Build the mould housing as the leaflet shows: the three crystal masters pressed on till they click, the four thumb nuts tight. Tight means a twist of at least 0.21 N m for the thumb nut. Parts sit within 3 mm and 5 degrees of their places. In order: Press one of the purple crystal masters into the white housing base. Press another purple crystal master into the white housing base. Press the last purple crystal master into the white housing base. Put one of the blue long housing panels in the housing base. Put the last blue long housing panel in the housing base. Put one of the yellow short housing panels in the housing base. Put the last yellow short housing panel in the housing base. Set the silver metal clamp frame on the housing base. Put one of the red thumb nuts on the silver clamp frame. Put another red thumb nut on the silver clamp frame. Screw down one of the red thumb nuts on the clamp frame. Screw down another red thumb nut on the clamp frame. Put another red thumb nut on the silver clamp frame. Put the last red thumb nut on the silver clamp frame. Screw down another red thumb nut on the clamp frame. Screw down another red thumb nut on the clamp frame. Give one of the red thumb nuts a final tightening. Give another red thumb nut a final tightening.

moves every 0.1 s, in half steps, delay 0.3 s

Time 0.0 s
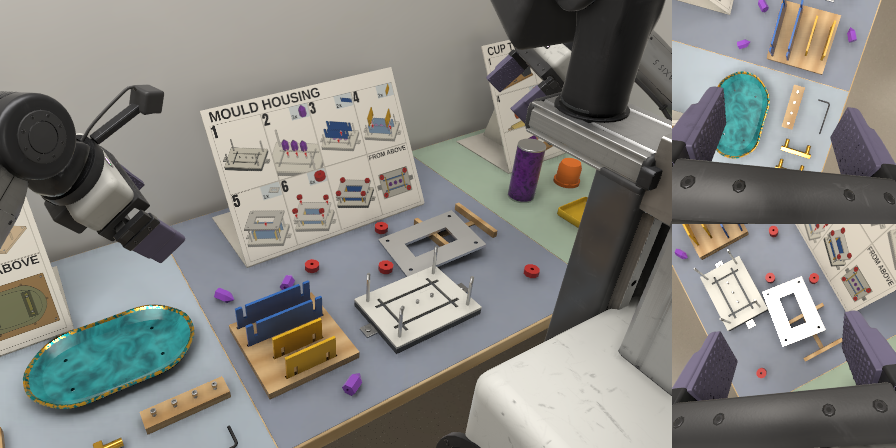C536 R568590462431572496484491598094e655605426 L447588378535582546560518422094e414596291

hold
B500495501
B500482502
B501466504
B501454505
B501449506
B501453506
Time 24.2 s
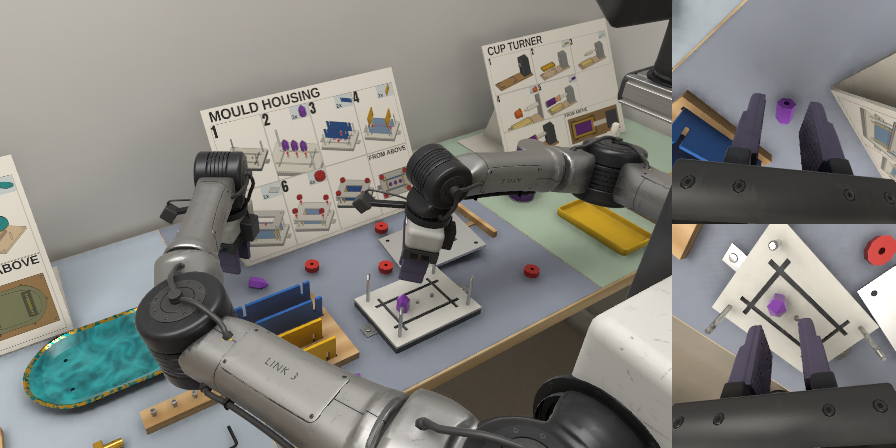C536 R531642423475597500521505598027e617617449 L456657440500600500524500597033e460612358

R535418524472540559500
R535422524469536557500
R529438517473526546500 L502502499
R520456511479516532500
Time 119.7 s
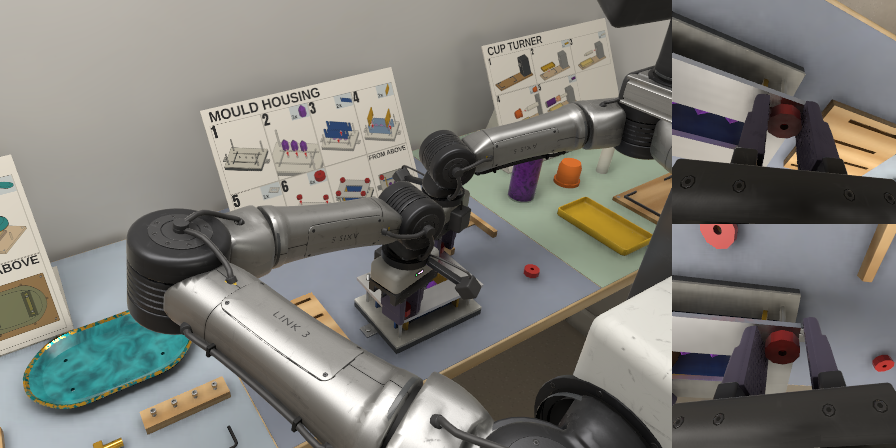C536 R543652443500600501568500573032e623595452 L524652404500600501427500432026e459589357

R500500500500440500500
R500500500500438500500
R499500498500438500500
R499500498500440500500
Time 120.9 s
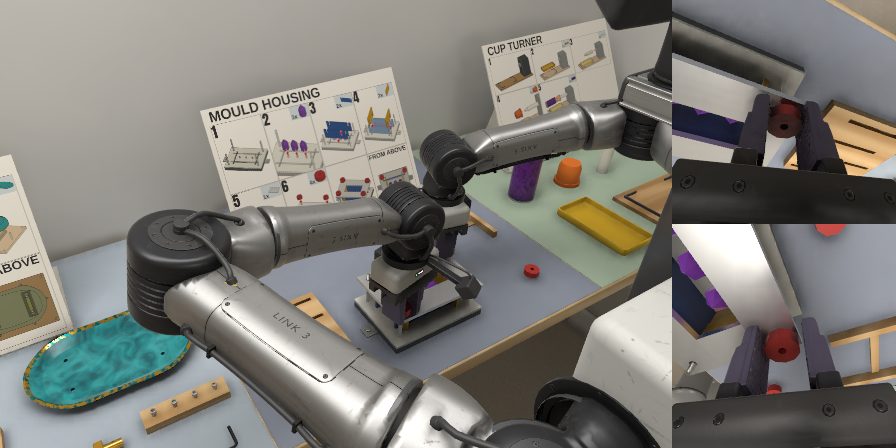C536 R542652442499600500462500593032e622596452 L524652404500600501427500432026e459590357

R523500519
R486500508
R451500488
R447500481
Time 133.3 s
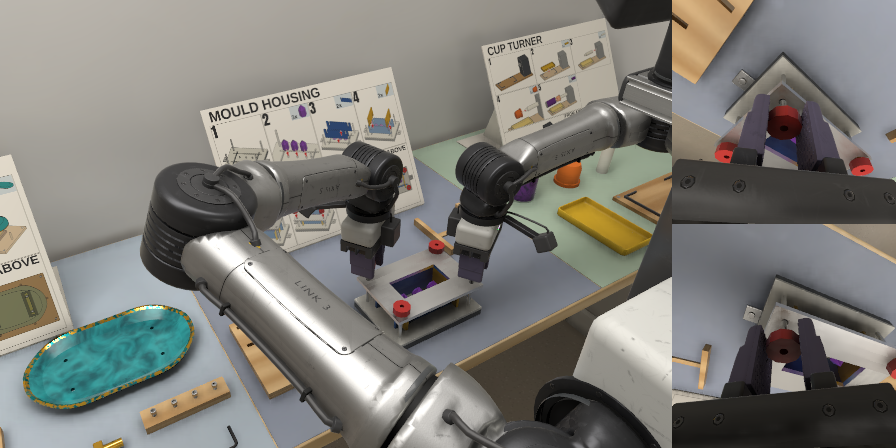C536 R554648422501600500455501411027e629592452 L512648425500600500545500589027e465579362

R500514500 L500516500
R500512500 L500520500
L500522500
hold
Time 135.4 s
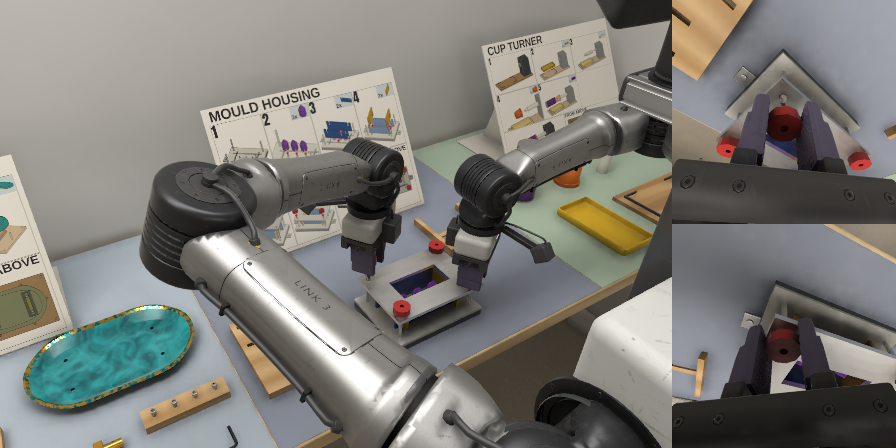C536 R554652422501600501455501411027e629594452 L512645425500600500545500589027e465578361

L501522498
L500518500
L500514500
L500514500
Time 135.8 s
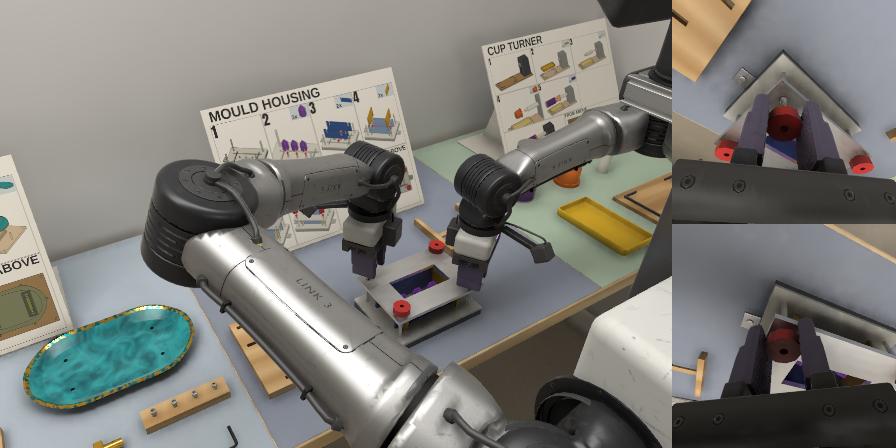C536 R554652422501600501455501411027e629594452 L512649424499600500545500589027e465579362

L501518498
L502514499
L502508499
hold
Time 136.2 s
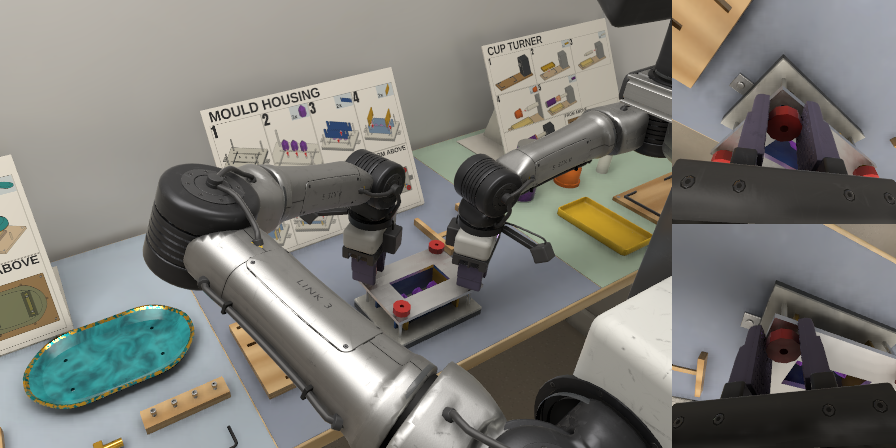C536 R554652422501600501455501411027e629594452 L512651424499600500545500589027e465580363

hold
L501500498
L501492498
L502484499
L502480499
L502474499
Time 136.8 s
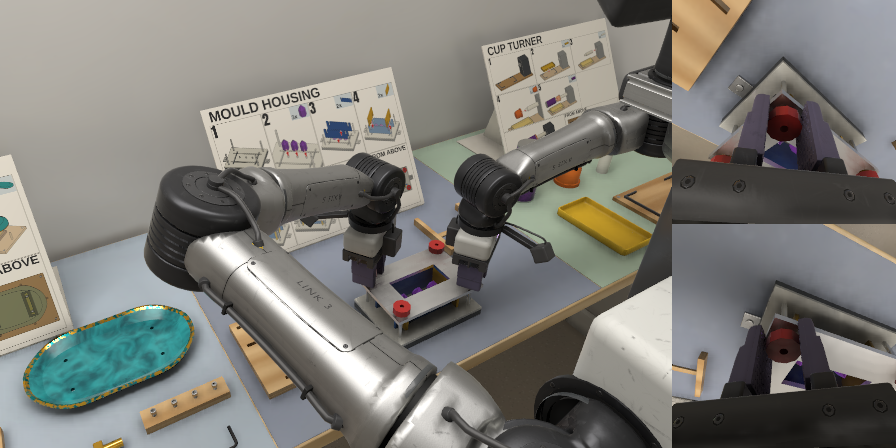C536 R554652422501600500455501411027e629594452 L512652424499600501545500590027e465580362

L500472500
L498480501
hold
hold
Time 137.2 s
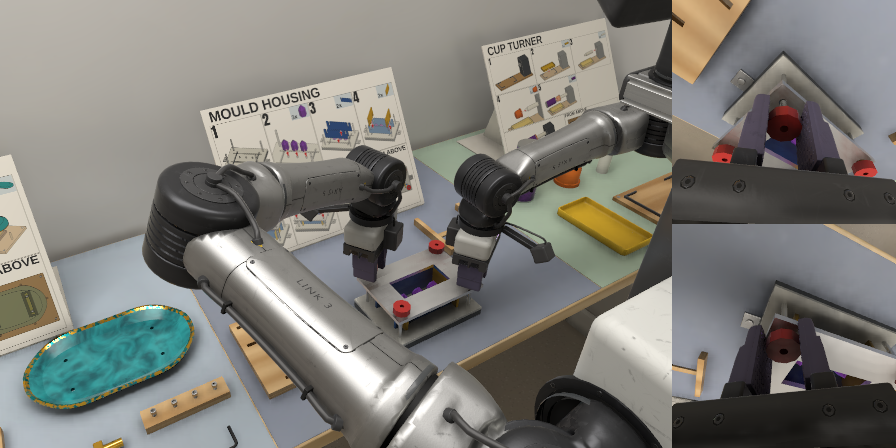C536 R554652422501600501455501411027e629594452 L512647424499600500545500589027e465578362

L500504500
L500506500
hold
hold
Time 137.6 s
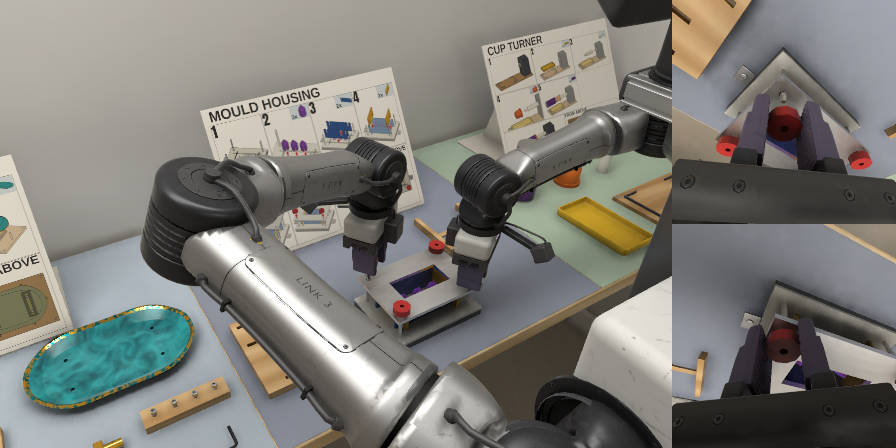C536 R554652422501600501455501411027e629594452 L512645424499600500545500589027e465577362

hold
L500508500
L500516500
L498520501
L498518501
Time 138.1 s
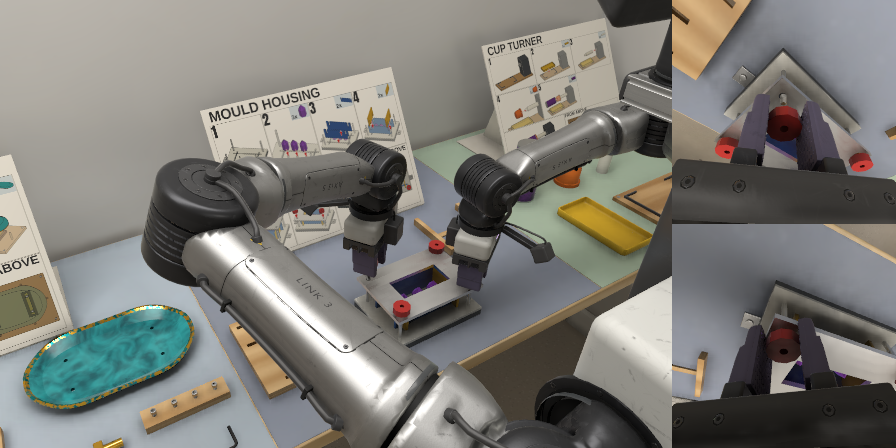C536 R554652422501600501455501411027e629594452 L512646424499600500545500589027e465578362

L499516498
L499514498
L502518499
L502512499
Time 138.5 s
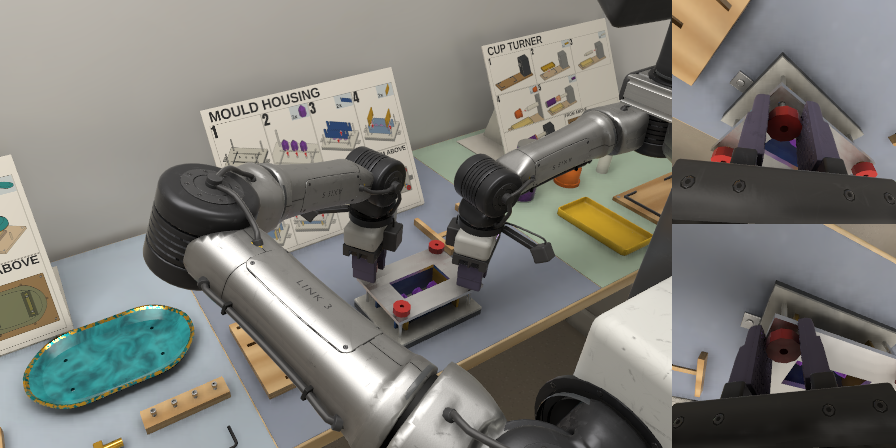C536 R554652422501600500455501411027e629594452 L512650425499600501545500589027e465580362

L502508499
hold
hold
L502500499
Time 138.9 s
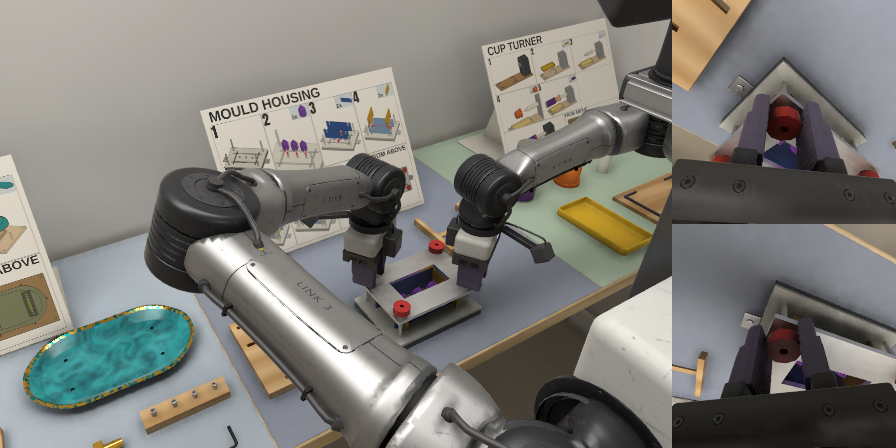C536 R554652422501600500455501411027e629594452 L512652424499600500545500589027e465581363

L502492499
L502484499
L502476499
L502464499
L500454500
L500478500
L500492500
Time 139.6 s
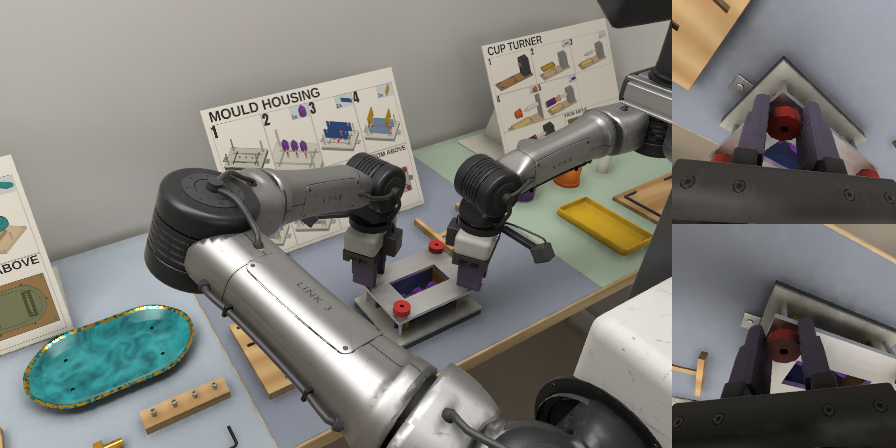C536 R554652422501600501455501411027e629594452 L512648424499600501545500589027e465579362

L500500500
L498504501
L498506501
hold
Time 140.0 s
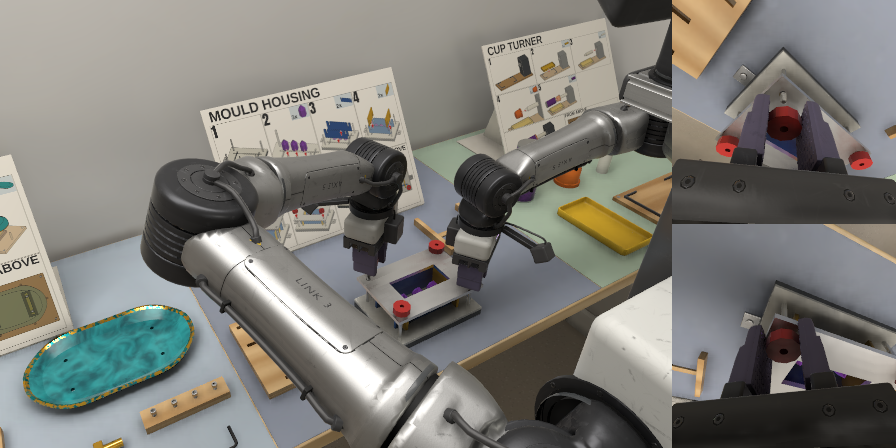C536 R554652422501600501455501411027e629594452 L512645424499600500545500589027e465577361

hold
hold
L500506500
L499514498
L499518498
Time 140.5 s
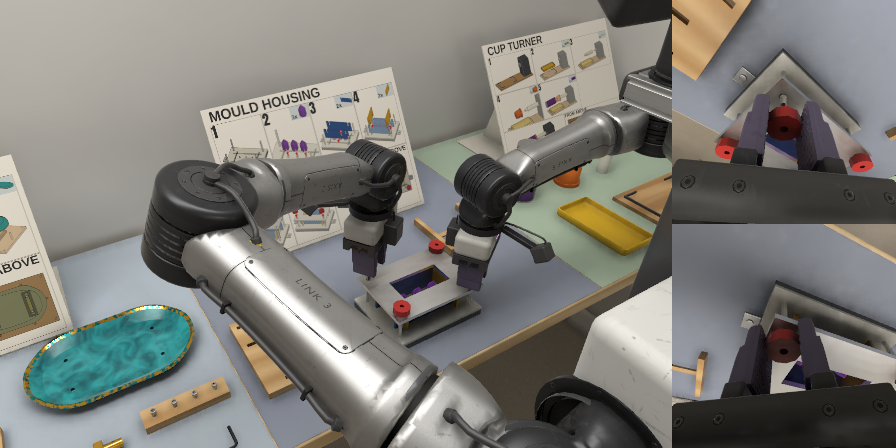C536 R554652422501600501455501411027e629594452 L512646424499600500545500589027e465578362

L499516498e501504502
L500516500e502498501
L500514500e501504502
L500514500e498508501
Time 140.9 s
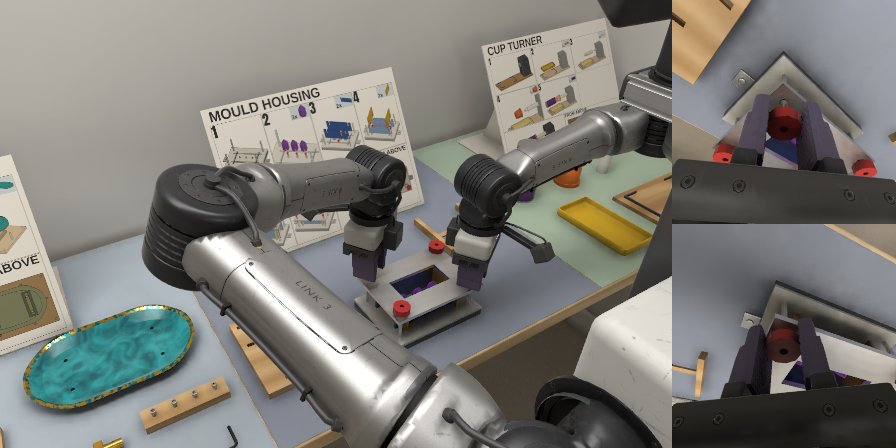C536 R554652422501600501455501411027e629594452 L512649424499600500545500589027e465579362

L500512500
hold
hold
R500504500500538500500 L501504498500540500500
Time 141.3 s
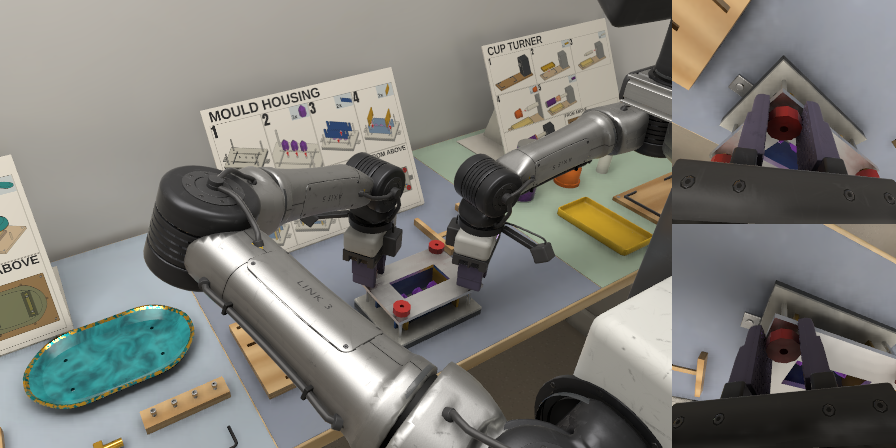C536 R554652422501600500455501411027e629594452 L512652424499600500545500589027e465580363

R500504500501572502510 L501504498500572500510
R500504500501556502504 L501504498500554500504
L501504498500522500500
hold
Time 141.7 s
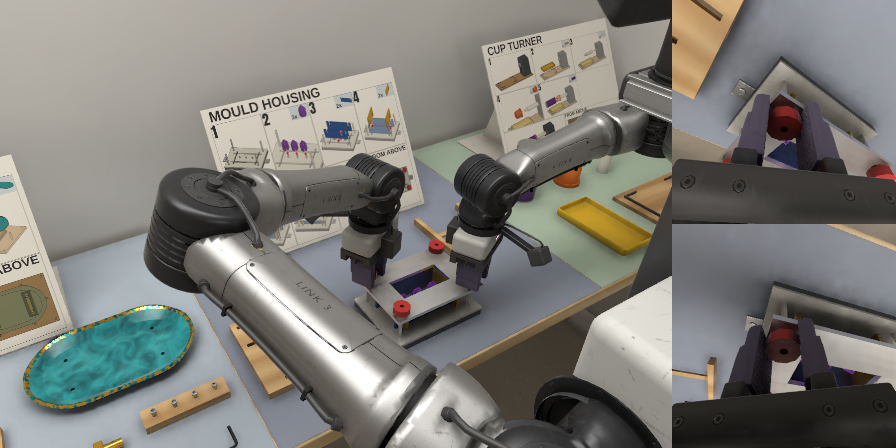C536 R554652422500600500434501425027e629595452 L512652424499600501566500575027e465581362

hold
hold
R502500499500494500500 L497500503500494500500
R515500496500462500500 L485498506500462500500
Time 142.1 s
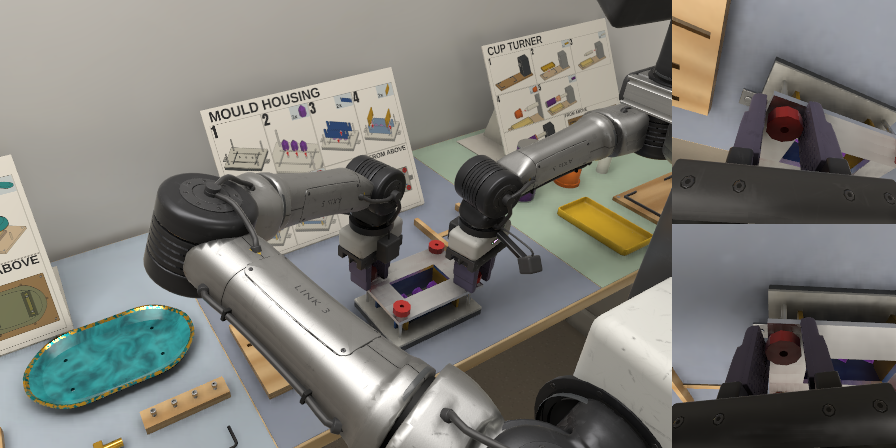C536 R554652422500600501427500432031e629595452 L512652424499600501573500568031e464582362

R521500494498432501500e521494501 L477498508499432498500
R494500508498448501500 L504498493499448498500
R463500524500480500500 L538498478500480500500
R460500514 L538498486
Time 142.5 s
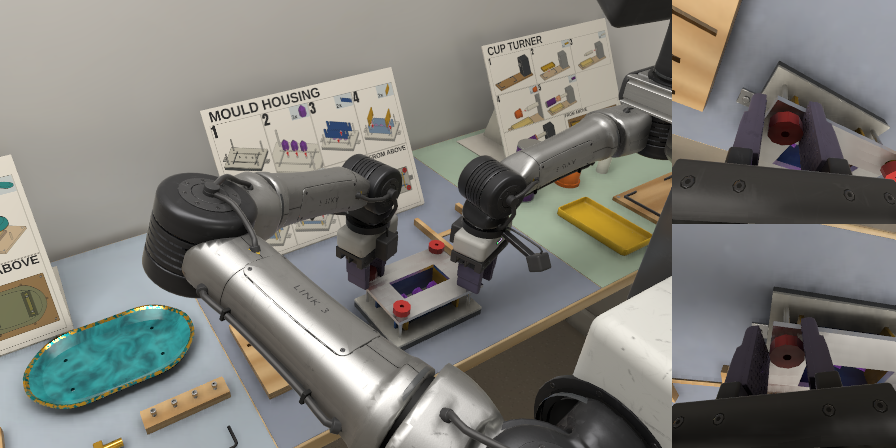C536 R557652421500600500447500415031e632595452 L510652425500600500553500585031e464582362

R483500496 L516498506
R519500478 L481500522e503500503
R548500471 L453500527e494500493
R543500483 L459500517e489502488
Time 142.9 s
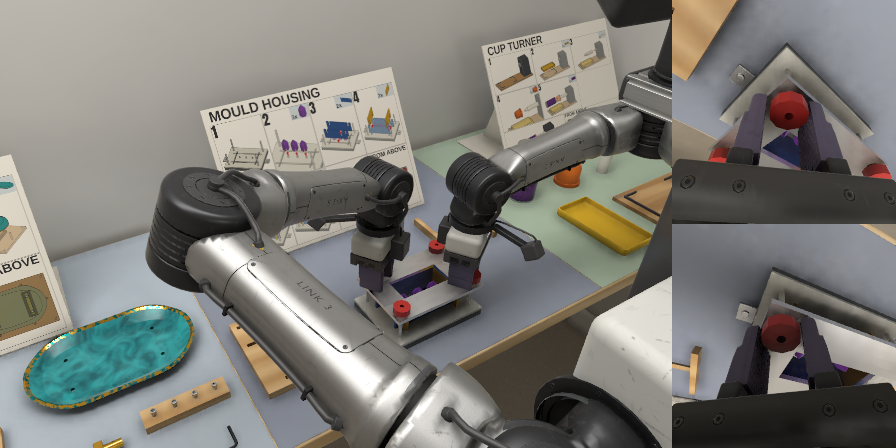C536 R551652423500600500455500411031e627595452 L516652423500600500545500589031e466581363

R517500504 L483500496
R479500522499500498500 L519500478
R452500529 L545500474
R457500517 L542500485
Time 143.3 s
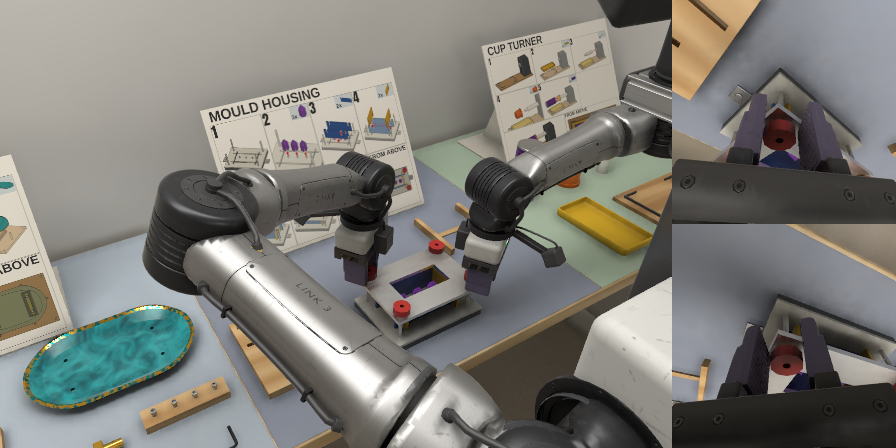C536 R558652421499600500455500411031e633594452 L509652426500600500545500589031e464581362

R483498496 L517500504
R521500478 L481500522
R549500473 L454500529
R543500483 L461498516
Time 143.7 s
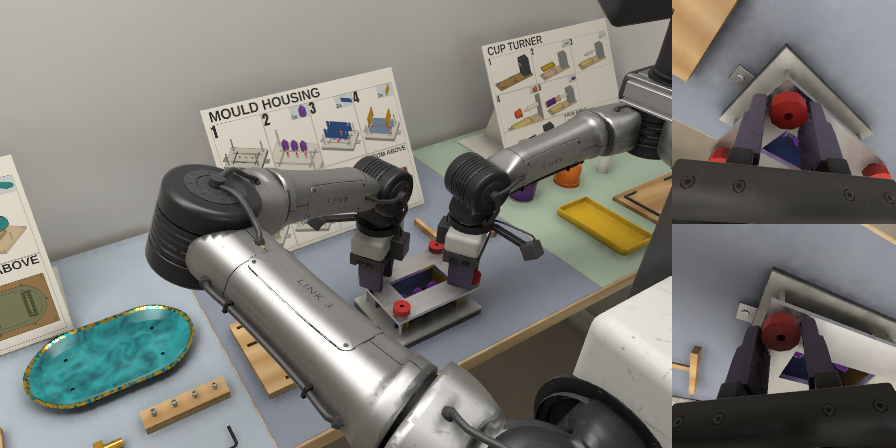C536 R551652423500600500455500411032e626595452 L515652424500600500545500589032e466580364

R517500504 L484498496
R479500522 L519500478
R452500529 L545500474
R459500517 L542500485
